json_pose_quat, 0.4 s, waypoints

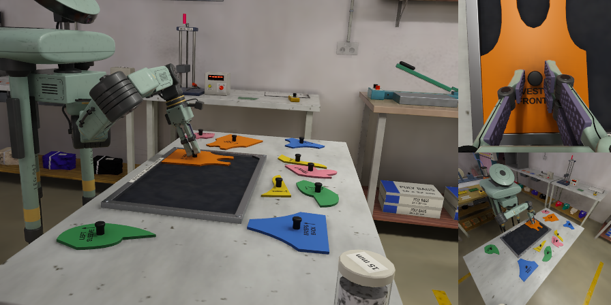R 516 141 43, 39 4 -92, 8 -100 0, 26. Base. Camera 999 -1068 387, -28 92 -26, 95 30 4
{"arm": {"position": [0.516, 0.141, 0.043], "rotation": [0.011, -0.979, -0.041, -0.200], "gripper": 0.026}, "base": [0.000, 0.000, 0.000]}

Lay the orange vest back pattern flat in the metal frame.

{"arm": {"position": [0.516, 0.141, 0.046], "rotation": [0.008, -0.979, -0.037, -0.199], "gripper": 0.039}}
